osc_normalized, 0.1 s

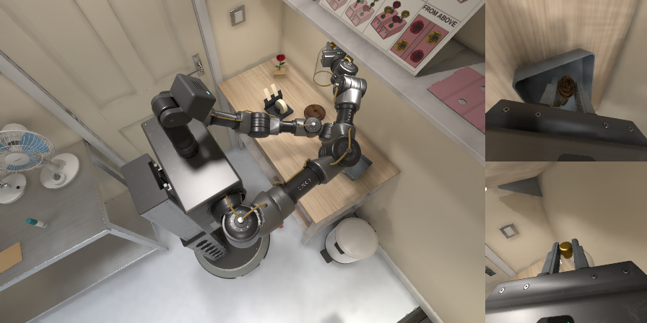R 761 169 444, 52 84 -17, 85 -53 0, 23. L 696 -97 39, 44 -15 -89, 85 -26 46, 31. Base. Camera 51 -429 1139, 16 44 -88, 85 -52 -10

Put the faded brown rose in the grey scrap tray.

[0.000, 0.000, 0.000, 0.000, 0.000, 0.000, 0.99, 0.000, 0.000, 0.000, 0.000, 0.000, 0.000, 0.47, 0.000, 0.000, 0.000]
